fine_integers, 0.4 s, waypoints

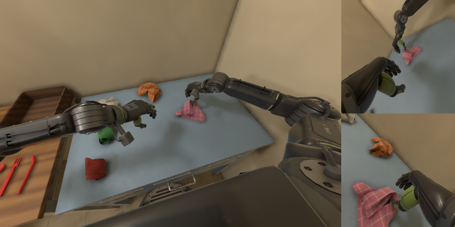R 535 -261 887, 8 3 -100, 96 27 9, 42, tips 15 18 124, 21 75 125, 4 75 125, -13 76 121, -27 78 109. L 385 -3 971, 14 -20 -97, -56 79 -25, 36, tips 15 -21 124, 21 -72 125, 4 -73 125, -13 -74 122, -28 -75 109. Base. Head -15 52. Camera 95 -20 1373, 59 -16 -79, -26 -97 0
53511,-26086,88675,18717,24676,1162,4213,1538,1796,12416,2104,7539,12539,418,7478,12546,-1258,7575,12143,-2740,7769,10929,38494,-335,97080,-9293,28999,-3683,3607,1478,-2124,12444,2091,-7206,12514,416,-7255,12540,-1286,-7365,12176,-2783,-7493,10903,0,0,0,-2632,9090

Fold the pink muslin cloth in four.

47650,-35283,95088,19299,23444,2033,4286,1521,1764,12425,2097,7575,12523,387,7557,12517,-1246,7573,12116,-2747,7753,10902,38954,-10083,93614,-9652,29266,-2415,3618,1464,-2117,12417,2089,-7224,12516,418,-7272,12545,-1288,-7352,12175,-2778,-7477,10903,-2,-10,-1,-2646,9090
